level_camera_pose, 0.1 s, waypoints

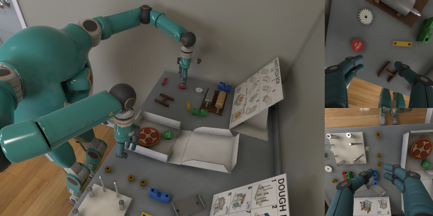R -77 598 426, 1 100 0, 34 0 94, 20, tips 0 -19 145, 12 18 146, -12 18 146. L 159 680 972, 2 100 0, 3 0 -100, 70, tips 0 44 146, 12 -43 147, -12 -43 147. Base. Camera 798, 4 68 73, 100 -7 0
R481649356501600500534500594020t500500500i500500500m500500500 L540670493502600500503500400070t500500500i500500500m500500500 B500500500

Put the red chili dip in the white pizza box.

R481649356501600500534500594021 L544671511502600501498501400071 B501500500
